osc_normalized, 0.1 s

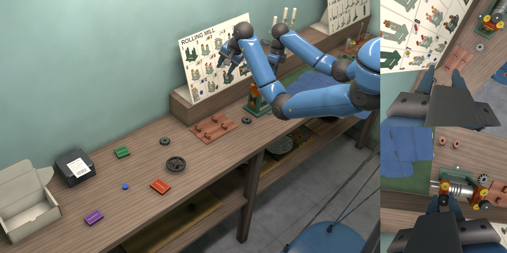R 663 -117 180, 0 0 -100, -35 94 0, 25. L 696 177 317, 39 -2 -92, -88 -30 -36, 44. Base. Camera -271 1177 1224, 57 -48 -67, -64 -77 1

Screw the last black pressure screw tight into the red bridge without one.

[0.000, 0.000, 0.000, -0.001, 0.000, -0.006, 0.22, 0.000, 0.000, 0.000, 0.000, 0.000, 0.000, 0.07, 0.000, 0.000, 0.000]
